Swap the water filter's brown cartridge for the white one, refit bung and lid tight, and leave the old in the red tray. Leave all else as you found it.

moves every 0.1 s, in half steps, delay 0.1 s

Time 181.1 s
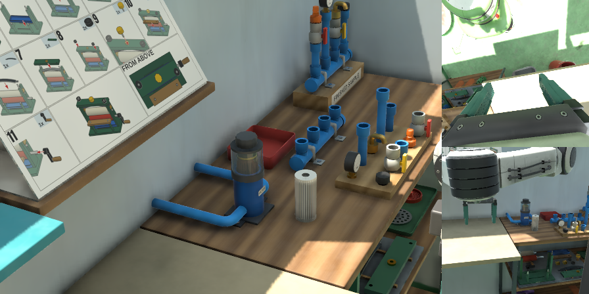C528 R572661442500600500449500414094e638604392

hold
R497500500
R486500498497504503500
R466498499495508509500e476510497
R443496498494514513500e459518498
R419494501491518519500e442524500
R400490505489522525500e429528502
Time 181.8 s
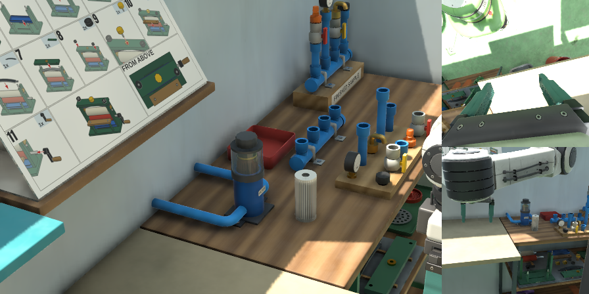C528 R565661441495600497445495417094e633605391

R383486512488524526500e417532504
R371482520488526529500e407538512
R362476530485526532500e398540520
R359470539487526533500e397546530
R363466547487524533500e398546538
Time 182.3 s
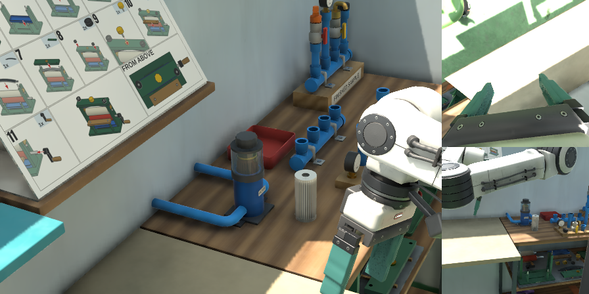C528 R534657445469595490432471433094e609614393

R370466554488522532500e402546545
R378466561488520529500e406544550
R391468561489518525500e413540554
R405472560492514522500e423536555
R422478556493512520500e437534554
